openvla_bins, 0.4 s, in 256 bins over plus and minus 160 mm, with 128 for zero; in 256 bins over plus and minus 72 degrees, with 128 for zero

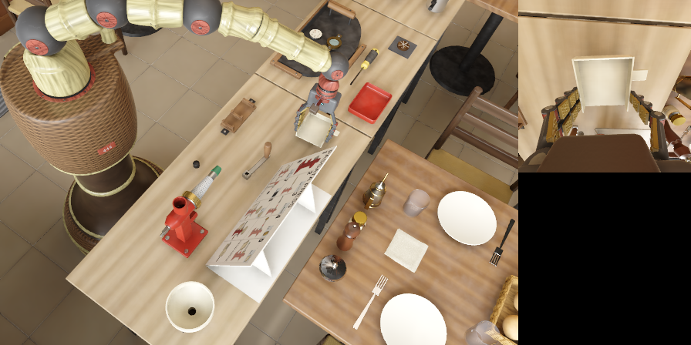R 183 -140 1559, -13 61 78, 88 44 -20, 95. Base. Camera 1328, 5 -49 -87

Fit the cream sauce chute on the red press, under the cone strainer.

129 125 123 128 128 128 170 128 128 128
